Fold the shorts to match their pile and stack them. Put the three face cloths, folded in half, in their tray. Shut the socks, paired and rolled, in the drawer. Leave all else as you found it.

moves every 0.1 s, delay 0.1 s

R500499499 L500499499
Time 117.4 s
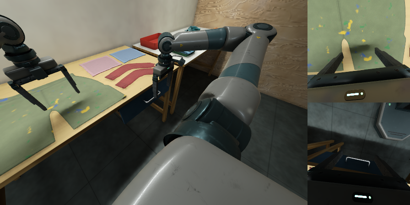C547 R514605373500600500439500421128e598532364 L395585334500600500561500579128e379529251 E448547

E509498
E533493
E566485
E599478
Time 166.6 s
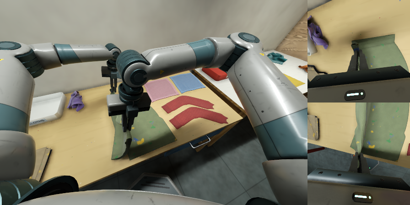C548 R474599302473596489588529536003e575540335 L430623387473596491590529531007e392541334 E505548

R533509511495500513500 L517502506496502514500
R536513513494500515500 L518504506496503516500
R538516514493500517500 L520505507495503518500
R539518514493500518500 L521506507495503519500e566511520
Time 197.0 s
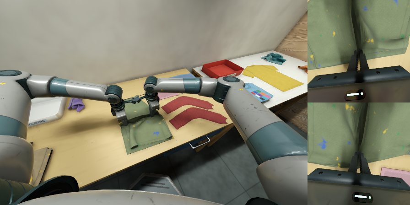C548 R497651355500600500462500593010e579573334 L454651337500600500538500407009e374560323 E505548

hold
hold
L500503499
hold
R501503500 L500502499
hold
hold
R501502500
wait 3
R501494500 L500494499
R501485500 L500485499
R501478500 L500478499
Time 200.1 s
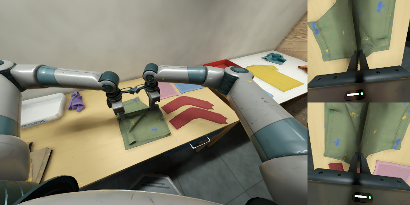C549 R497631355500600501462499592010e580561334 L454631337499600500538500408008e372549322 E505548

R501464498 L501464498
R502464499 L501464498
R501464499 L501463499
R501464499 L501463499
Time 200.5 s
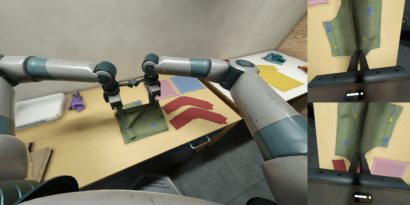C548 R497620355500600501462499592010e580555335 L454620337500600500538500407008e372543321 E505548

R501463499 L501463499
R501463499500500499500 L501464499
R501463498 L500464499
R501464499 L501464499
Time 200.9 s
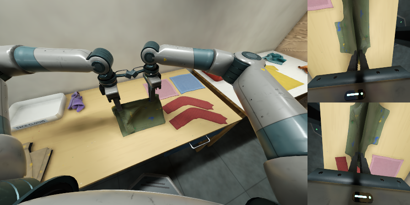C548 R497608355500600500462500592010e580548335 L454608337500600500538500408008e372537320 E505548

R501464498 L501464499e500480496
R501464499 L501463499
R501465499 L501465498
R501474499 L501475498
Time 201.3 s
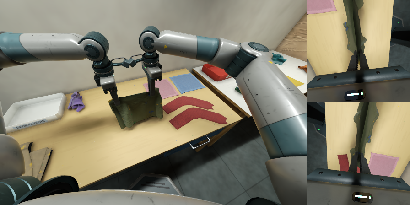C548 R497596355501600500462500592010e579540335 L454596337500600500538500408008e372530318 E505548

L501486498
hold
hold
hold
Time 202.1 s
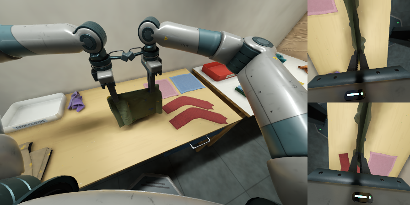C548 R497593355501600500462500592010e578538334 L454593337500600500538500408008e372528318 E505548

R501485499e500487500 L501485499e500487500
R501475499e500479500 L501475499e500479500
R501470498e499474500 L501469498e500475500
R501471498e499475500 L501470498e500475500
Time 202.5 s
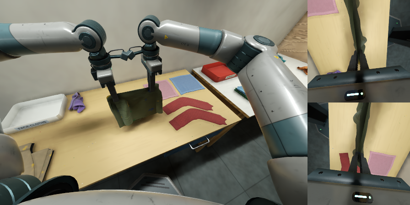C548 R497591355500600500462500592010e579537334 L454591337500600500538500408008e372527318 E505548

R501474499e499477500 L501474498e500477501
R501475499e500478500 L501475499e500477501
R501478499e500479501 L501478499e500479501
Re500485501 L501485499e500484502
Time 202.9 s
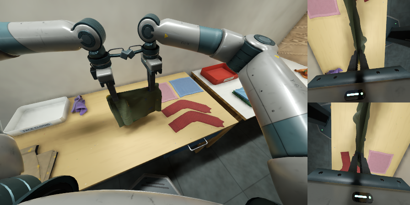C548 R497591355500600500462500592010e578537334 L454591337500600500538500408008e372527318 E505548

hold
hold
R501498499
hold
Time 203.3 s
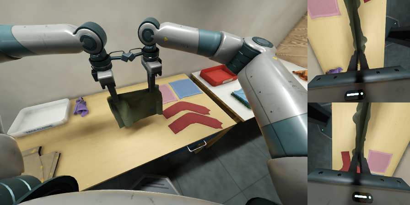C548 R497593355501600500462500592010e579538334 L454593337500600500538500408008e372528318 E505548

hold
hold
hold
hold
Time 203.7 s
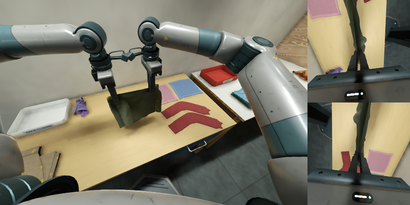C548 R497593355501600500462500592010e579538334 L454593337500600500538500408008e372528318 E505548

hold
hold
hold
B499501501
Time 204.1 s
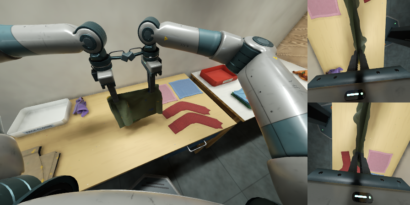C548 R497593355501600500462500592010e579538334 L454593337500600500538500408008e372528318 E505548

B497505503
B493511506
B488517510
B482524515
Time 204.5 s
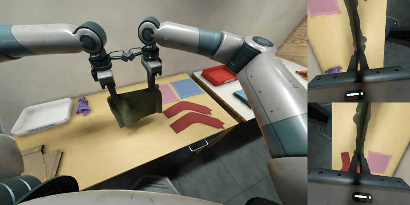C549 R497593354500600500462500592010e577538334 L454593337499600500538500408008e371528317 E505548

R498498497 B478530519
B474536522
B471540525
B468544527
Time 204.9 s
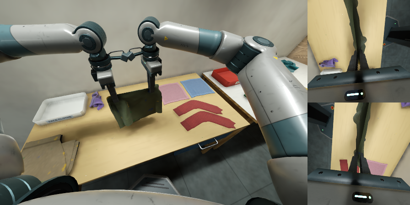C549 R497593354500600500462500592010e578538334 L454593337499600500538500408008e372528318 E505548

B465548530
B462551532
B460554534
B458556535
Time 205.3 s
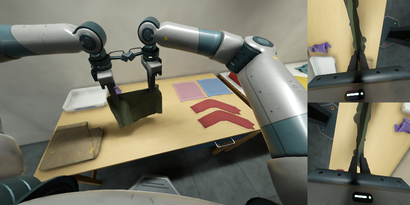C549 R497593354501600500462500592010e578538334 L454593337499600500538500407008e372528317 E505548

B457557536
B457557536
L502498499500500500500 B458557536
B458556535
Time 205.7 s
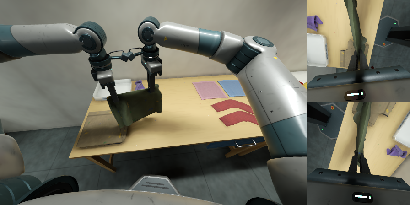C548 R497593354501600500462500592010e579538334 L454593337500600500538500407008e372528318 E505548

B459554534
B461552533
B464549531
B467546529
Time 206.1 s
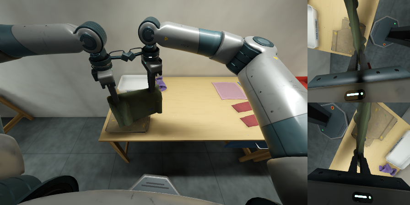C548 R498593355501600500462500592010e579538335 L455593337500600500538500407008e373528318 E505548

L502499499 B470541526
B474536523
B477531519
B482526516
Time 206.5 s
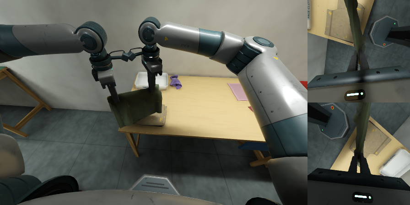C548 R498593355501600500462500592010e580538335 L455593337500600500538500407008e373528319 E505548

B486520512
B491513508
B495506504
hold
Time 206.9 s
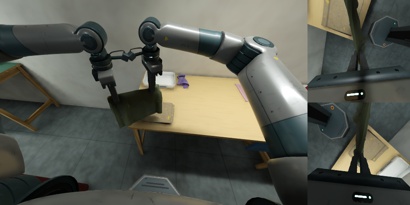C548 R498593355501600500462500592009e580538335 L455593337500600500538500407008e374528319 E505548

hold
hold
hold
hold
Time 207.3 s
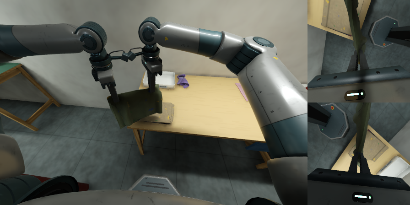C549 R497593355500600500462500592009e578538334 L454593337500600500538500407008e372528318 E505548

hold
hold
hold
hold
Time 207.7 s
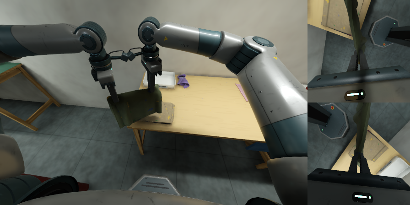C548 R497593355501600500462500592009e579538334 L454593337500600500538500407008e372528318 E505548

hold
R500499498
R503499502500501500500 L502499503500501500500
R508499509500503500500 L507499514500503500500
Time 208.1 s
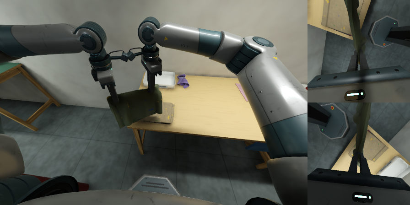C548 R497593355501600500462500592009e579538334 L454593337500600500538500407008e372528318 E505548

R514499517500506500500 L511499525500505500500
R518499521500507500500 L514498531500506500500
R519499523500507501500 L515499533501507500500
R518498522501507501500 L514498533501507500500
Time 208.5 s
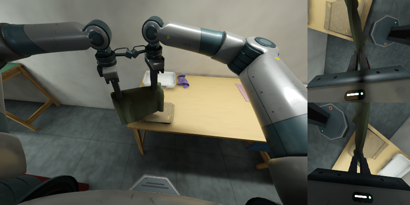C549 R502593361500600499468501595009e581539334 L458593346500600499531499405008e377529322 E505548

R517498522501508500500 L514498533501507500500
R517498522501508500500 L514498533501507500500e521501515
R518499522501507500500 L515499533501507500500e523499515
R518499523500507500500 L515499534501507500500
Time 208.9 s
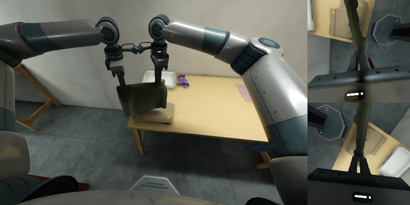C548 R507593369500600500477500597009e584539333 L462593358500600500524500403008e384529327 E505548

R518499522500507500500 L516499534501507500500
R518498522500507500500 L515498533500507500500
R517498522501507500500 L515498533500507500500
R517498522501507500500 L515498533501507500500
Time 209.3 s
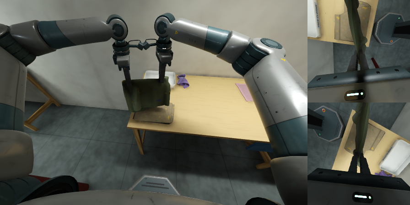C549 R513593377500600500484500599009e585539333 L467593369500600499516499401008e391530332 E505548

R517499522501507500500 L516499533501507500500
R517499522501507500500 L516499533501507500500
R516499522501507500500 L515498534501507500500
R516499522500507500500 L515498534501507500500e531501513
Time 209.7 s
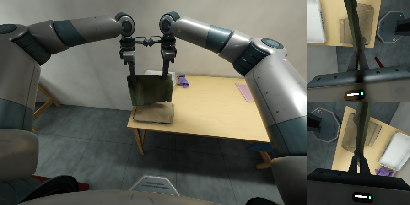C549 R518593384500600500493500600009e585539333 L472593381500600499508499400008e400531336 E505548

R516498522500507500500 L516498533501507500500
R516498522500507499500 L516499533501507500500
R516498522501507499500 L516499533501507500500
R516499522501507500500 L516499533501507500500
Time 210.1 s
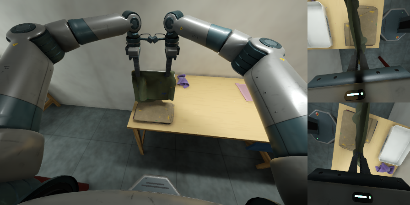C549 R523593392500600500501500600009e583539333 L477593393500600499500499400008e410531340 E505548

R516499522501507500500 L516498533501507500500
R516499522501507500500 L516498533501507500500
R513499518501506500500 L514498528501506500500
R508498511 L509499517
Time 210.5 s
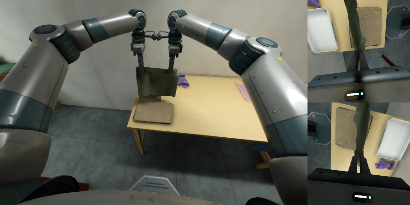C549 R528593400500600500508500600009e581538333 L481593404500600499492499400008e422533343 E505548

R504498504 L504498507501502500500
R501498499500501500500
hold
hold
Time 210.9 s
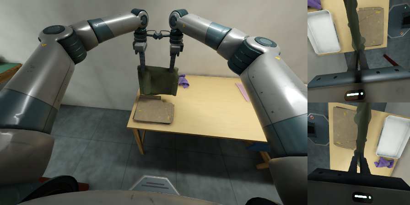C549 R529593401500600500510500599009e580538334 L482593406500600500490500400008e424533344 E505548

L500499499
R501499499
hold
L499499498
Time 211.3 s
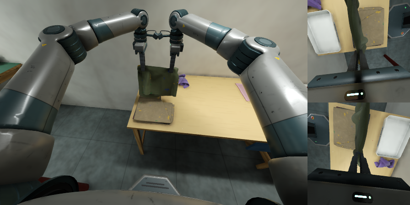C549 R529593401500600500510500599009e580538333 L482593406500600500490500400008e424533344 E505548

hold
hold
L500499498500501500500
hold
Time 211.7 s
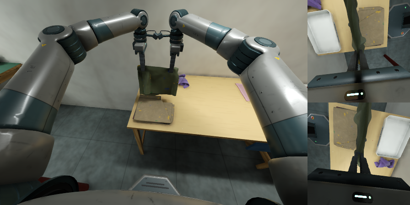C549 R529593401500600500510500599009e580538334 L482593406500600500490500400008e424533344 E505548

hold
hold
hold
hold
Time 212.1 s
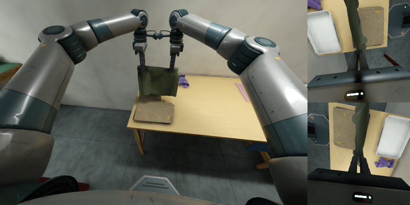C549 R529593401500600500510500599009e580538334 L482593406500600500489500401008e424533344 E505548

hold
hold
hold
hold
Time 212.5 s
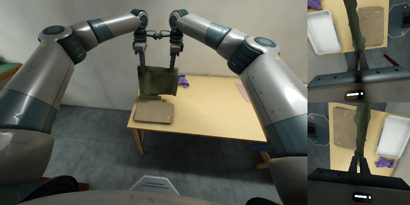C549 R529593401500600500510500599009e580538333 L482593406500600500490500401008e424533344 E505548

hold
hold
hold
hold
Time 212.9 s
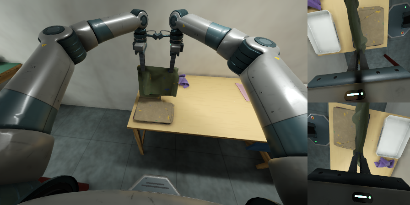C549 R529593401500600500510500599009e580538334 L482593406500600500490500401008e424533344 E505548

hold
hold
hold
hold
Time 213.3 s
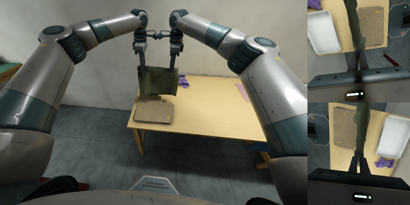C549 R529593401500600500510500599009e580538334 L482593406500600500490500401008e424533344 E505548

hold
hold
hold
hold
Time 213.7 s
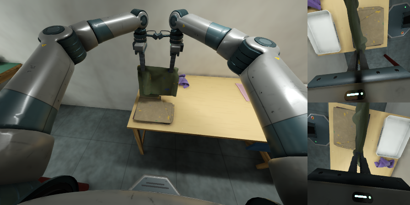C549 R529593401500600500510500599009e580538334 L482593406500600500490500401008e424533344 E505548

hold
hold
hold
R498503507 L498502507
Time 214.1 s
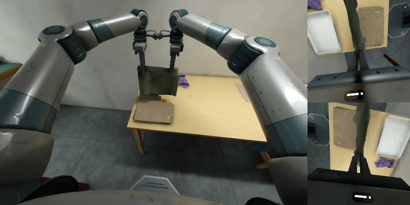C549 R529593401500600500510500599009e580538334 L482593406500600500490500401008e424533344 E505548

R497507516500500499500 L497506516e518506503
R495511523 L495510524e527506505
R494512524 L495511524e526509504
R496513513502500499500 L495513513502500500500e512509504
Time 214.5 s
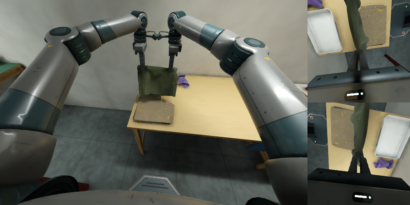C549 R527596408500600499510501599009e571540335 L481596413500600499489499401008e429535345 E505548

R498514500504500499500 L497514500503500500500
R499515490505500499500 L498515490505500500500
R500515485504500500500 L499515486505500500500
R499516485504500500500 L500515485504500500500
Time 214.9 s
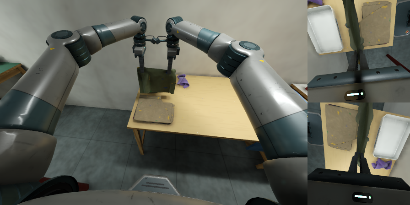C549 R527602407501600504510496599009e575542335 L480602412500600504490504401008e424537344 E505548

R499516485504500500500 L499516486504500499500
R499516484504500500500 L498516484504500499500
R498515481505500500500 L498515481505500499500
R499515479505500500500 L498514479506500499500
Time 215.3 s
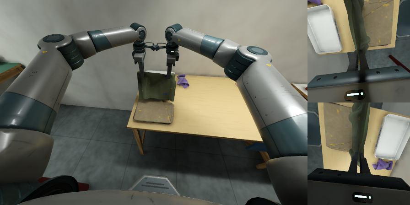C549 R526607403502600509510491599009e583546334 L479607407501600509490509401008e417540343 E505548

R498514478506500500500 L498514478506501499500
R498514478506500500500 L498514478506501499500
R498515478506500499500 L498515479506500499500e481506495
R498516477506500499500 L498515478506500499500e483504495
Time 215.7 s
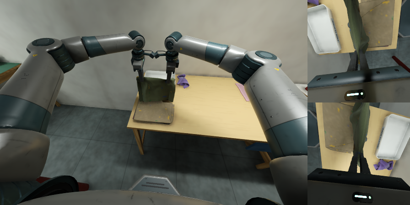C549 R525613396502599516510484598009e591549332 L479613401502599516490516402008e408542341 E505548

R498516477506500499500 L498515477506500499500
R498516476506500500500 L498516477507500499500
R498516477507500500500 L498516476507500499500
R498516476507500500500 L498516476507500500500
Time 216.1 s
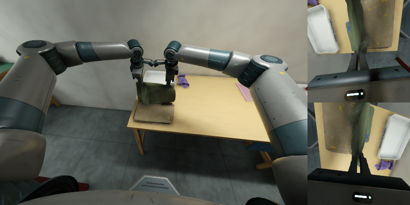C549 R525618389503597524510476597009e596551330 L478618394502597524490524403008e401543339 E505548

R499517476507500499500 L498516476507500500500
R498517476507500499500 L498516476507500499500
R498516476507500499500 L498516476507500499500
R498516476507500499500 L497516476507501499500
